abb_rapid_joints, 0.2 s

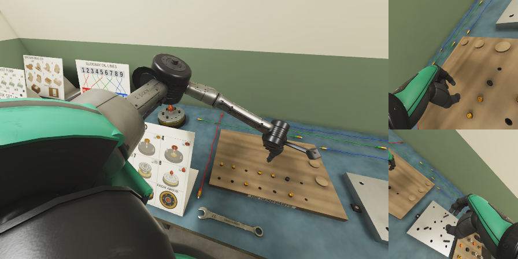R joints 70 47 -41 76 74 -81 -12, 602 -301 307, 1 0 -100, 87 50 1, 31, tips 15 23 124, 24 70 125, 6 70 125, -10 40 66, -21 39 60. L joints 94 31 -116 94 49 -55 86, 551 88 79, 0 1 -100, -100 -3 0, 12, tips 15 -28 124, 15 -67 126, 7 -43 74, -10 -40 66, -21 -39 59. Torso joints 371. Base. Head 43 40. Camera 72 58 557, 54 52 -66, 69 -73 -2
T_ROB_R: MoveAbsJ [70.5,47.2,-40.6,75.5,73.5,-80.8,-12.4], vmax, fine, tool0;
T_ROB_R: g_MoveTo 31.4;
T_ROB_R: Set_thumb [14.6,23.3,124.4];
T_ROB_R: Set_index [23.7,69.5,125.1];
T_ROB_R: Set_middle [5.9,69.9,124.9];
T_ROB_R: Set_ring [-9.9,40.4,65.7];
T_ROB_R: Set_little [-21.4,38.6,59.8];
T_ROB_L: MoveAbsJ [93.7,30.8,-116.3,93.7,48.8,-55.1,85.6], vmax, fine, tool0;
T_ROB_L: g_MoveTo 12.3;
T_ROB_L: Set_thumb [14.7,-27.7,124.2];
T_ROB_L: Set_index [15.2,-66.8,125.6];
T_ROB_L: Set_middle [6.6,-43.2,73.6];
T_ROB_L: Set_ring [-9.7,-40.0,65.9];
T_ROB_L: Set_little [-21.4,-39.2,59.3];
Set_torso [371.2];
Set_base [0.0,0.0,0.0];
Set_head [43.4,40.4];

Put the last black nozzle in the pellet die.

T_ROB_R: MoveAbsJ [70.3,47.2,-40.6,75.7,73.5,-80.7,-12.4], vmax, fine, tool0;
T_ROB_R: Set_thumb [14.5,23.4,123.7];
T_ROB_R: Set_ring [-10.0,40.4,65.7];
T_ROB_R: Set_little [-21.1,38.6,59.9];
T_ROB_L: MoveAbsJ [91.2,22.9,-114.9,90.7,47.8,-58.1,89.3], vmax, fine, tool0;
T_ROB_L: g_MoveTo 12.6;
T_ROB_L: Set_thumb [14.9,-27.6,124.3];
T_ROB_L: Set_index [15.0,-66.5,125.5];
T_ROB_L: Set_middle [5.7,-43.2,73.5];
T_ROB_L: Set_ring [-9.8,-40.4,65.3];
T_ROB_L: Set_little [-21.0,-39.3,59.3];
Set_torso [372.1];
